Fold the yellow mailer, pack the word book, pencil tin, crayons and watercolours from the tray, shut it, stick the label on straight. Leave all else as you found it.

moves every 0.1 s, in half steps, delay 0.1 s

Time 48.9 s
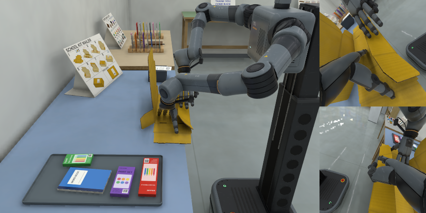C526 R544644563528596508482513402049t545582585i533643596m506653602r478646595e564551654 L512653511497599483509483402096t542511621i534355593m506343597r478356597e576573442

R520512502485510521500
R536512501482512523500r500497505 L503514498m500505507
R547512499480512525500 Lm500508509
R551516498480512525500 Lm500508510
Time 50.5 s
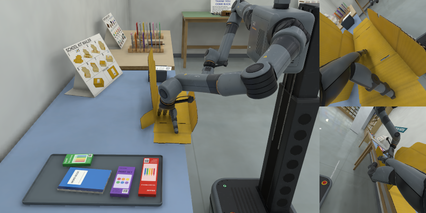C526 R569647602491596475467474409049t545582585i533643596m506653602r478644597e623545680 L511653511497599483508484402096t543512621i534355593m506344597r478356597e576573442

R472472605511520495500
R467470604511524495500
R475478573510518496500
R489492531
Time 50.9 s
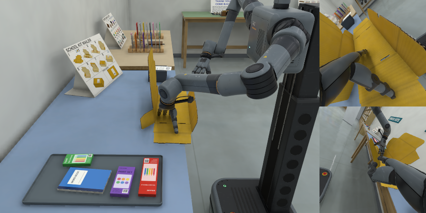C526 R564641625492598483453481414049t544582585i533643596m506653602r478644597e619524674 L511653511497599484508484402096t543512621i534355593m506343597r478356597e576573442

hold
hold
R497500499
hold
R496500500
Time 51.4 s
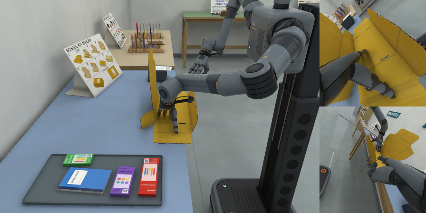C526 R563640629492599485450483415049t544582585i533643596m506653602r478644597e619521672 L511653511497599484508484402096t543512621i534355593m506343597r478356597e576573442

R496502500
hold
R497502499
hold
